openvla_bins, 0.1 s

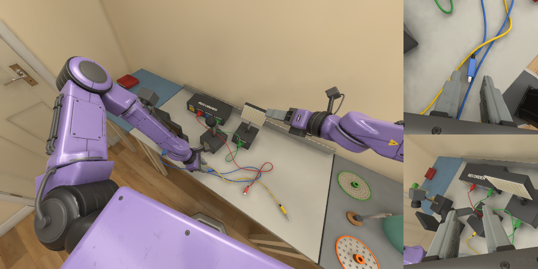R 251 -70 484, -45 -31 84, 85 14 51, 34. L 12 162 690, 50 50 70, 1 81 -59, 30. Base. Camera 710, 0 -58 -81

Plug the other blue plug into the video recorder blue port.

128 128 128 128 128 128 92 129 131 132 128 128 128 80 128 128 128
